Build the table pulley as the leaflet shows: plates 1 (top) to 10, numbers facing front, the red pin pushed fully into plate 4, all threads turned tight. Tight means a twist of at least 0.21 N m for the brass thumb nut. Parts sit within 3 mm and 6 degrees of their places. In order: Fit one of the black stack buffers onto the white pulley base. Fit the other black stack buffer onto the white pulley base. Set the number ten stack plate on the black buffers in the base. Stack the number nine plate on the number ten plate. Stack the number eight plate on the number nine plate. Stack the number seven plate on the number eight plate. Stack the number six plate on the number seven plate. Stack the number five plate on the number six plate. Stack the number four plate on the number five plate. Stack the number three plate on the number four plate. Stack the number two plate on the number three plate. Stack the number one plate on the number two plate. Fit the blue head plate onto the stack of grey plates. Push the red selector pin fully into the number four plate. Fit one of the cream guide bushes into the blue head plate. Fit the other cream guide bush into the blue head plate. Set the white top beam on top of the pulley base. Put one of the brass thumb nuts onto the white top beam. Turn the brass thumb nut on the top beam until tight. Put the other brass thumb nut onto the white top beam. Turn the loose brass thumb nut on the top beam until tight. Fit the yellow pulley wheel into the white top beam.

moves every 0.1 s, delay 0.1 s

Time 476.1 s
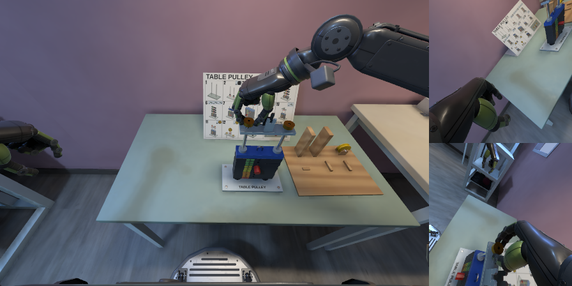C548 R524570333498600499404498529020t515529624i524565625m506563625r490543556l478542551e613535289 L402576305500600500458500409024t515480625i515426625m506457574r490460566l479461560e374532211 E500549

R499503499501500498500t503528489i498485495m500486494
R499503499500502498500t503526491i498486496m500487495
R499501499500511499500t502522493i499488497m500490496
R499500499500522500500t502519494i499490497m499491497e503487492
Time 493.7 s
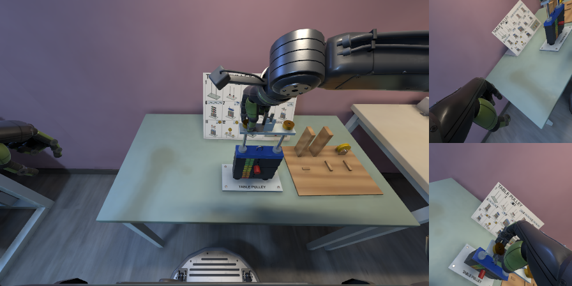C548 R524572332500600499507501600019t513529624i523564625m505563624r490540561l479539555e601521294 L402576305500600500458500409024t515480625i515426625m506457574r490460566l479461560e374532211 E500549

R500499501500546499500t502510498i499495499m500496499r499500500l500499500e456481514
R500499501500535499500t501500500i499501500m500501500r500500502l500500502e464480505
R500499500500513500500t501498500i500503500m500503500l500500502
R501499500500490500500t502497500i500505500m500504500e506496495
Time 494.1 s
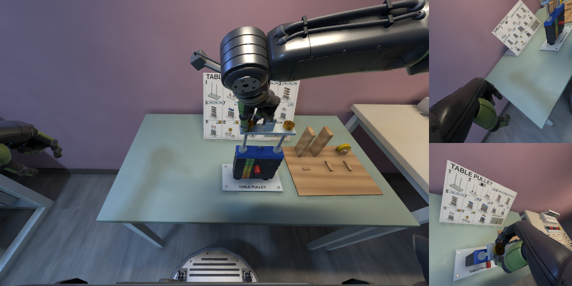C548 R524572333501600500561500579023t512527624i523565625m505565625r490539562l479539556e584511299 L402576305500600500458500409024t515480625i515426625m506457574r490460566l479461560e375532211 E500549

R501499500499469500500
R501500500499455500500i500501500
R502500499500448500500t500498500m500501500
R502499499500446500500t501498500i500501500m501502500r500500502l500500502
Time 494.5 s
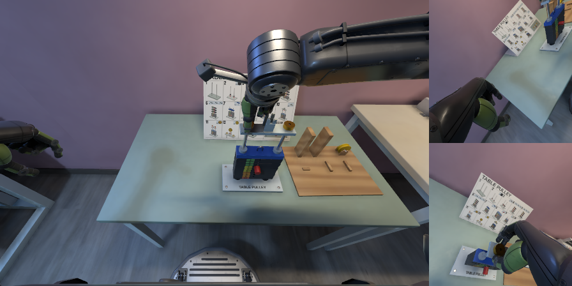C548 R524573333501600499507501600028t514525624i523568625m505568625r491540562l479539556e599517294 L402577305500600500458500409024t515480625i515426625m506457574r490460566l479461560e374532211 E500549

R501499499500448500500i500501500
R501499500500451500500
R501499501500453501500i500501500r500500502l500500502
R501500501500455501500
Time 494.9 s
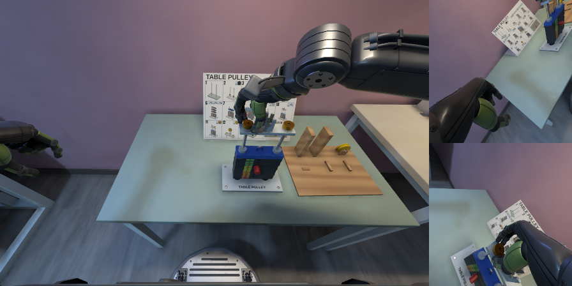C548 R524572332502600499444502583031t514523624i523569625m506570625r491540564l479539558e609526290 L402577305500600500458500409024t515480625i515426625m506457574r490460566l479461560e374532211 E500549

R501500500500457501500t501505500i500497500m500496500r499501502
R501499500500462500500
R501499500501473500500m500496500
R501500500501494500500t500499500i500497500m500496500
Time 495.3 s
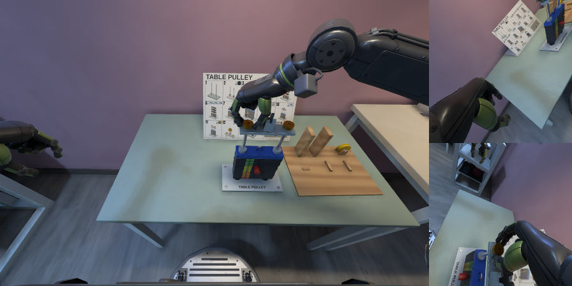C548 R524572333501600499407501538025t515526624i523567625m506566625r490540566l479539560e612535290 L402576305500600500458500409024t515480625i515426625m506457574r490460566l479461560e374532211 E500549

R501500500500516500500i500497500
R501499499500533500500
R501499499500542500500t500511498i500497499m500497499r500500498l500500499
R501499499500546500500t502521495i499493498m499493497r500500497l501500497
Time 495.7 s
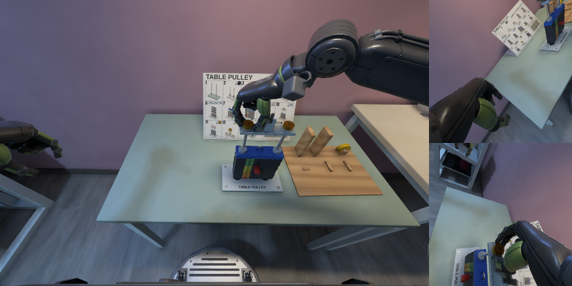C548 R524573333501600499428501569023t515526624i523564625m506564625r490540566l478539559e613532289 L402577305500600500458500409024t515480625i515426625m506457574r490460566l479461560e374532211 E500549

R500500499500547501500t503530489i498488496m499488494e483475506
R500499500500548501500t504527490m499487494r500500497
R499499501500551500500t504526491i499487496m500487495r500500497l501500498
R499499501500553500500t504524492i499487496l501500498e455473520
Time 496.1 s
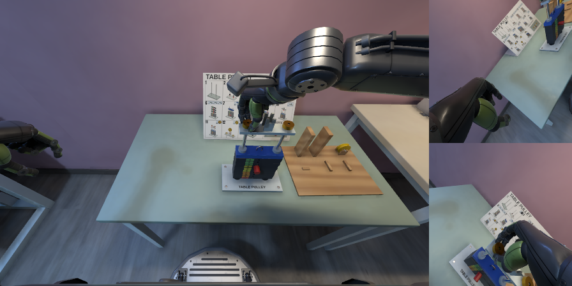C548 R524573332500600499481501598020t514529624i523564625m506563624r490540563l479539557e606524291 L402576305500600500458500409024t515480625i515426625m506457574r490460566l479461560e374532211 E500549

R499499501500554500500t504523493i499489497m500489496r500500497l500500498
R499499501500550500500t503513496i499494498m500494497r500500499l500500499e453480516
R499500501500539499500t501502500i499500500m500499500r500500501l500500501e461480508
R500500500500520499500t501499500i500503500m500502500e477482499
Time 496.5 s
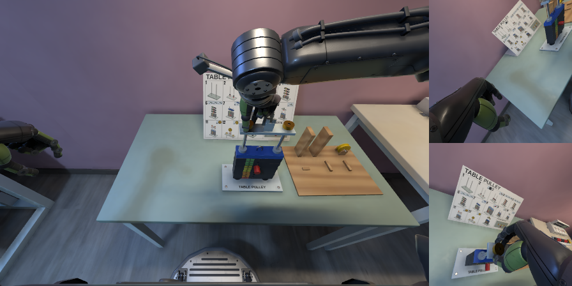C548 R524572333500600500553500585021t513528624i524563625m506564625r490540560l479539555e588514299 L402576305500600500458500409024t515480625i515426625m506457574r490460566l479461560e374532211 E500549

R500500500500496500500t501497500i500505500m499503500
R501500500499475500500t501497499i500505500m499504499
R502500500499459500500i500502500
R502499499499449500500
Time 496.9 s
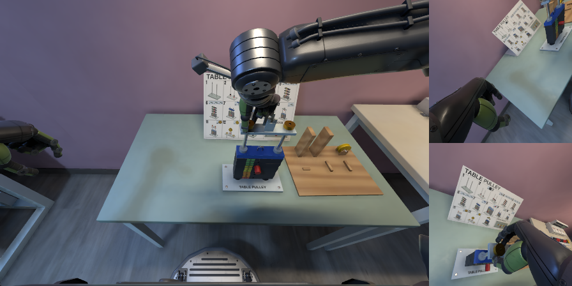C548 R524572333501600500540500592029t513524624i524568625m505568625r490540562l479539556e587511297 L402576305501600500458500409024t515480625i515426625m506457574r490460566l479461560e375532211 E500549

R502499499500446500500t501499500i500501500m501501500r500500502l500500502
R501499499500447500500m501501501
R500500500500451501500t501500501m501501501r500500502
R500499500500453501500t501500501r500500502l500500502
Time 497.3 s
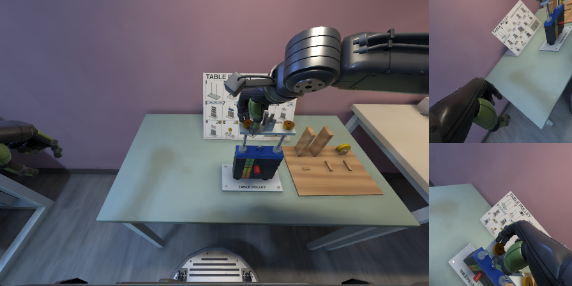C548 R524572332501600500456501590031t514523624i524569625m506570625r490540564l478539558e609525290 L402576305500600500458500409024t515480625i515426625m506457574r490460566l479461560e374532211 E500549

R501499501500454501500m500501500e516520493
R502499501500455500500t501502500i500499501m500497500
R502500501500461500500t500506500i500497501m500495500e502522506
R501500500500468501500i500496500
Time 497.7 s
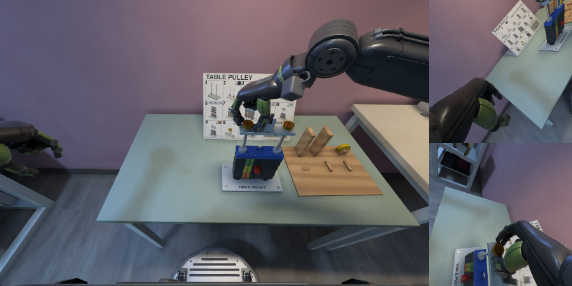C548 R524572333501600500411501546028t515525624i524569626m506567625r490540565l478539559e613534289 L402576305500600500458500409024t515480625i515426625m506457574r490460566l479461560e374532211 E500549

R501500499500479501500t500505500i500494500m500495500
R500499499500491500500t500504499i500497499m500498499
Rt501512496i499494498m500495497r500501498l501500498
Rt502520493i499492497m500493496r500500497
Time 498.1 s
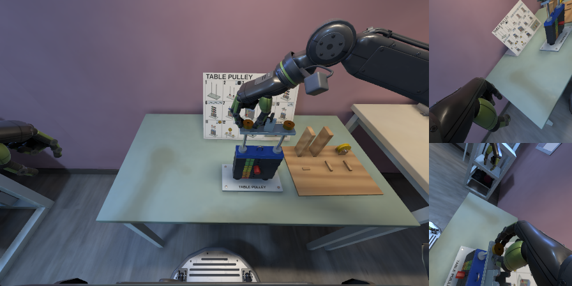C548 R524572332501600500404501528022t515527624i524565625m506564625r490540565l478539559e612537291 L402576305500600500458500409024t515480625i515426625m506457574r490460566l479461560e374532211 E500549

R501499500t502521493i499492497l501501497
R501499500500508500500t502524492i499490497m499492497r500500497
R500499500500519500500i498489497m499491497r500500497l501500498
R500499499500531500500t503525491i498488496m499490496l500500498
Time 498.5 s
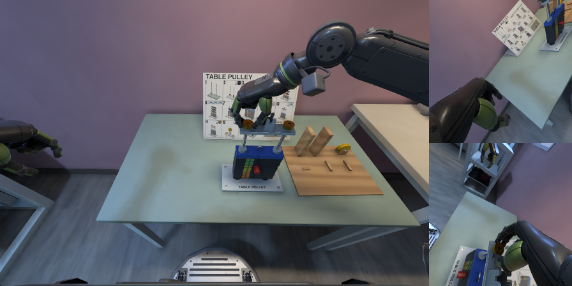C548 R524573332501600499407501536020t514529624i524564625m506563624r490540562l479540556e612537291 L402576305500600500458500409024t515480625i515426625m506457574r490460566l479461560e374532211 E500549

R500499500500539500500t504524492i498488497m500491497r500500497l500500498e500479493
R500499500501544500500t504522493i499489497l500500498
R500499500501546500500
R499499500500547500500t504519494i498491497m500493497r500501498l500501498
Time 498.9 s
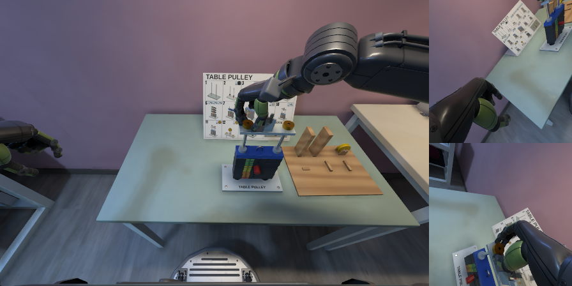C548 R524573333501600500443501582019t513529624i524564625m506563624r490540559l479540553e612529288 L402576305500600500458500409024t515480625i515426625m506457574r490460566l479461560e374532211 E500549

R499499500500549500500t504517495i498492498m500494498e467473516
R499499500500552500500t505515496i498493498m500495498
R499499500500554500500i499494498r499501499l500501499e452473519
R500499500500553500500t504511498i499495499m500496499r500501499
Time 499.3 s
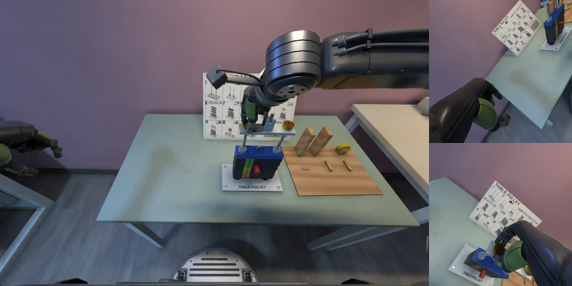C548 R524573332500600500523500597020t513528624i524564625m506563625r490541557l478541552e595516296 L402576305500600500458500409024t515480625i515426625m506457574r490460566l479461560e374532211 E500549

R500499500500543499500t501504499i500498499m500499499
R499499500499529499500t500499500i500501500m500501500r500499501l500499501e469485505
R500500500499506500500t500497500i500503500m500503500r500499501e489485495
R501499500500483500500t501495500i500505500m500504500
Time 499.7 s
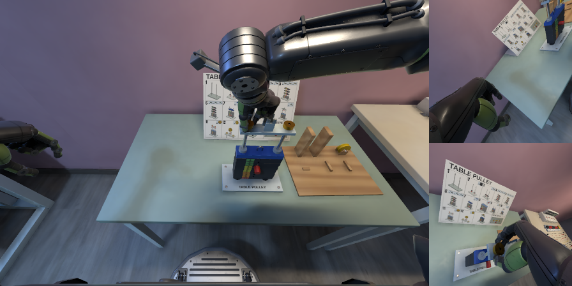C548 R524572332501600500560500580024t512526624i524565625m506566625r490541557l478541552e583510298 L402576305500600500458500409024t515480625i515426625m506457574r490460566l479461560e375532211 E500549

R501500500500464500500
R502500500499452500500m500502500
R502499499499447500500t501499500r500500501l501500501
R502499499500447500500m500501500r500500504l501498503
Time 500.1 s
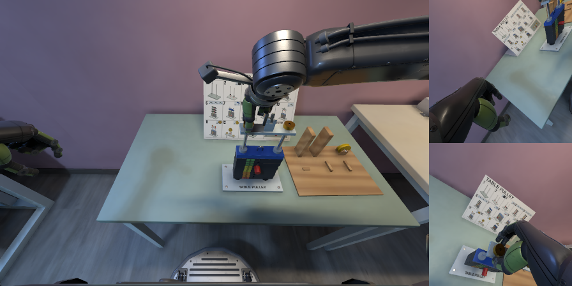C548 R524572332501600499500501600031t513523624i524569625m506569625r490540558l478541553e600517293 L402576305500600500458500409024t515480625i515426625m506457574r490460566l479461560e374532211 E500549

R501500500501450500500t502500500i500501500m500501500r500499504
R501500500500452500500m500501500r500500506l501498503
R501499500499454501500m500501500l500500502
R501499500500455501500l500500502
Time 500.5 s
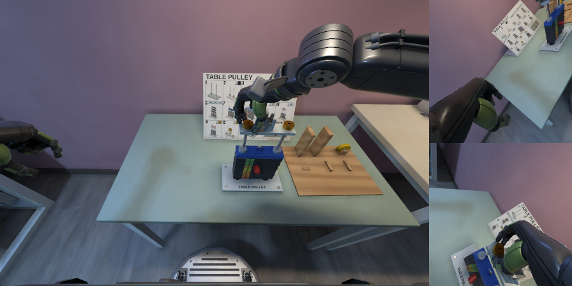C548 R524573332501600499433502574032t515523624i524570625m506570625r491540564l479539556e612529288 L402576305501600500458500409024t515480625i515426625m506457574r490460566l479461560e374532211 E500549

R501499501500458501500t500505500i500496500m500496500r500500502l500501503e504525505
R501500501500465500500l500500503
R501500500500479500500i500496500m500496500
R501499499500501500500t500499500i500496500m500496500
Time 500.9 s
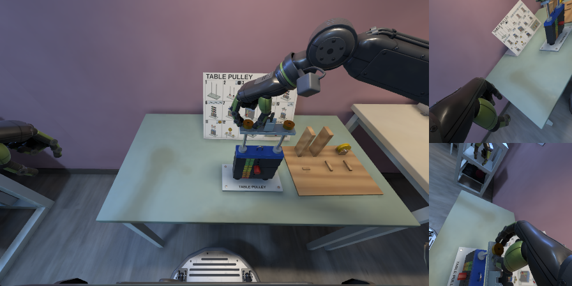C548 R524572333501600499407501536026t515526624i524567625m506566625r491540566l479539559e612536290 L402576305500600500458500409024t515480625i515426625m506457574r490460566l479461560e374532211 E500549

R501499499500522500500t500502500i499500500m501500500
R501500499501536500500t501512497i499496499m500496498r500500499l500500499
R501500499501544500500t502523493i498491497m500492496r500500497l501500497
R500499499500547500500t504529490i499487496m499488495
